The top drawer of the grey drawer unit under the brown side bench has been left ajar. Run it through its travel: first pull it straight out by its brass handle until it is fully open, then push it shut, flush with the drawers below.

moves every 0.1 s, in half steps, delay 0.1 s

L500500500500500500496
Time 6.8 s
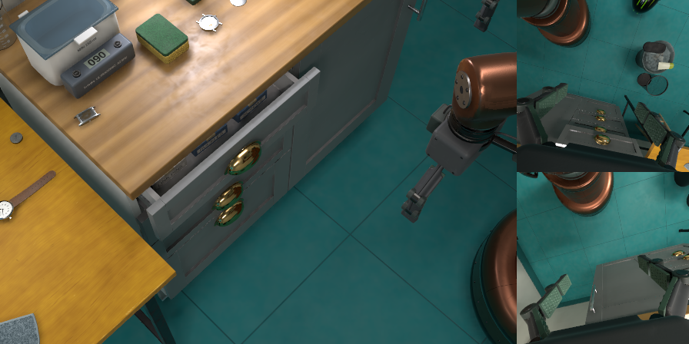C562 R623752475500600500429500429138e686700537 L571733365500600500429500429138e604708293

L495506506506498498500
L489514512515492495487
L475530522531486493500
L460544533547478488485e527552471
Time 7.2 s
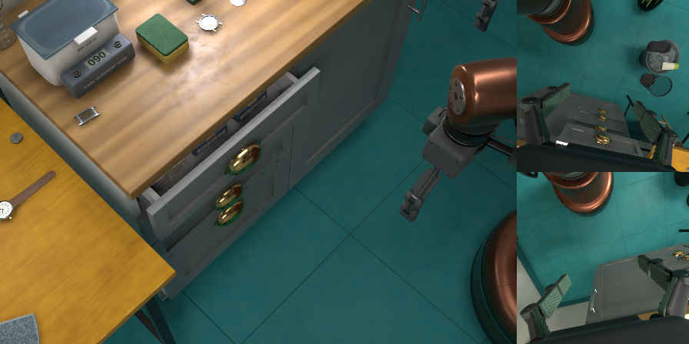C562 R623752475500600500429500429138e686700537 L569736367503600508432508427125e605710291

L445554541559472487500e532566468
L434560544565468487483e540570465
L426562545567466488500
R502498499 L423562542568464490485
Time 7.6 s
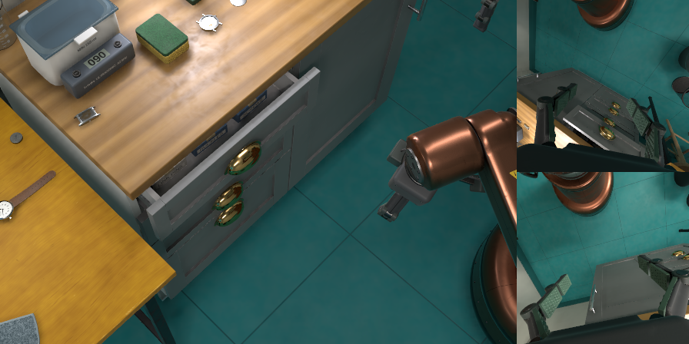C562 R623752474500600500429500429138e686700537 L560745374507591540446537424106e610718287

L420562540567462493500
L417562537565460495484
L419560536563458496500
L418560534562458496484e536586489
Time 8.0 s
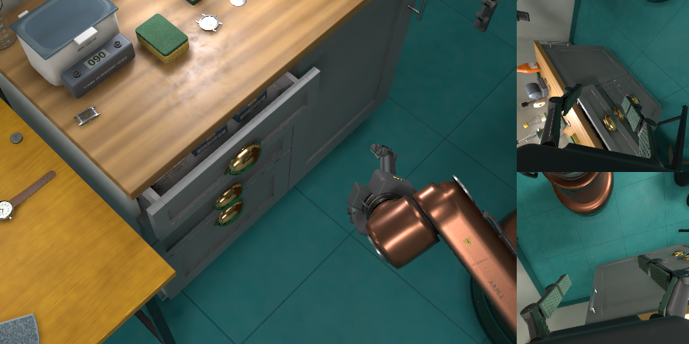C562 R623752474500600500429500429138e686700537 L543757382496564577467572438085e618735282

L420560534558456498500
L420560532556456498484
L422562531553454497500
L422562531551452497486
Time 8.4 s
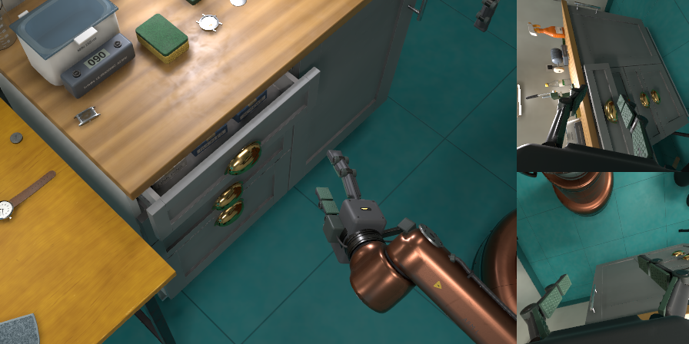C562 R623752474500600500429500429138e686699537 L531767387478538590481589458068e622747282

L425562528547450497500e515574514
L429560527544448495500e501554516
L431560527542448494500e483524513
L436556525538450493500
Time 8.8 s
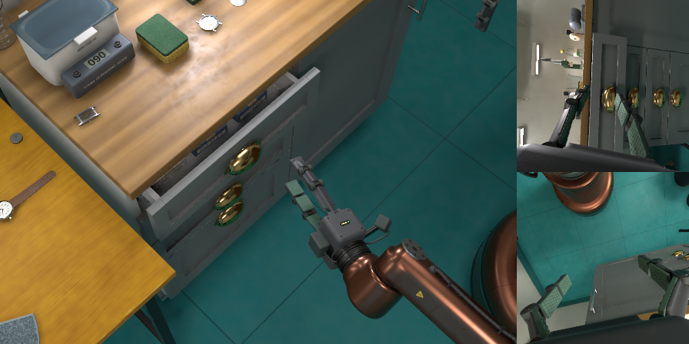C562 R623752475500600500429500429138e686700537 L515780393449510585495599485058e623763286

L449548519530456495500
L464538513522464496500
L479526506513476496500
hold
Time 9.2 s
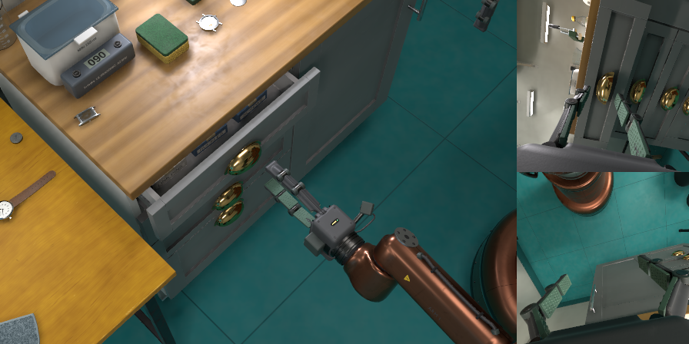C562 R623752474500600500429500429138e686700537 L508787396430499572499600500058e616763288

hold
hold
hold
hold
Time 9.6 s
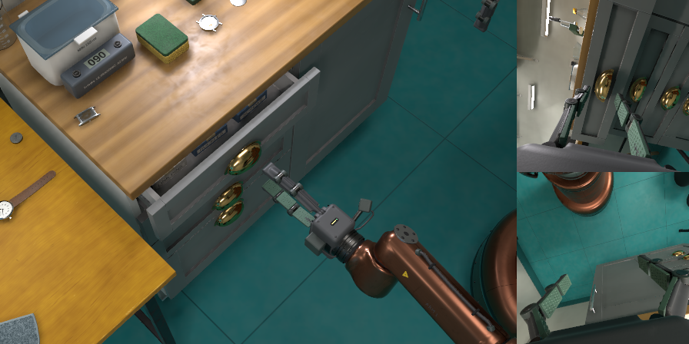C562 R623752474500600500429500429138e686700537 L508788396429500571500600500058e615762288

hold
L501498502
hold
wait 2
L484498517
